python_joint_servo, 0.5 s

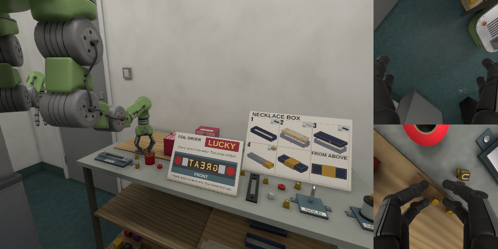R joints -16 -12 68 40 141 117 20, 496 -77 36, 0 0 -100, -72 69 0, 23, tips 18 -19 147, 18 19 147, -18 20 147, -18 -20 146. L joints 53 -4 76 36 55 -141 51, 358 567 155, 0 -1 -100, -64 -77 0, 126, tips 18 84 140, 18 -84 141, -18 -84 141, -18 84 141. Torso joints 739. Base. Camera -246 -673 456, 87 40 -28, 42 -91 1
right.servo_j([-0.277, -0.216, 1.183, 0.701, 2.461, 2.044, 0.354])
right.gripper.move(0.023)
right.move_thumb(0.018, -0.019, 0.147)
right.move_index(0.018, 0.019, 0.147)
right.move_middle(-0.018, 0.020, 0.147)
right.move_ring(-0.018, -0.020, 0.146)
left.servo_j([0.930, -0.064, 1.334, 0.637, 0.957, -2.456, 0.898])
left.gripper.move(0.126)
left.move_thumb(0.018, 0.084, 0.140)
left.move_index(0.018, -0.084, 0.141)
left.move_middle(-0.018, -0.084, 0.141)
left.move_ring(-0.018, 0.084, 0.141)
torso.move(0.739)
base.move(0.000, 0.000, 0.000)

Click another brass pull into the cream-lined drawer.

right.servo_j([-0.274, -0.214, 1.178, 0.701, 2.464, 2.038, 0.354])
right.gripper.move(0.001)
right.move_thumb(0.018, -0.007, 0.147)
right.move_index(0.018, 0.008, 0.147)
right.move_middle(-0.018, 0.010, 0.147)
right.move_ring(-0.018, -0.010, 0.147)
left.move_middle(-0.018, -0.085, 0.140)
left.move_ring(-0.018, 0.085, 0.140)
